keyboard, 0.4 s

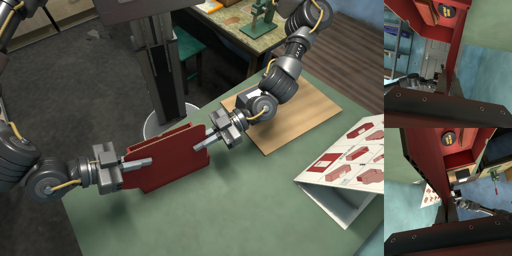R -144 494 222, 83 42 38, -41 0 91, 3. L -15 537 284, -88 26 -40, 41 0 -91, 8. Base. Camera 727, -4 84 54, 100 5 0

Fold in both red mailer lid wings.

R> a3 r4 s2 z23 L> x4
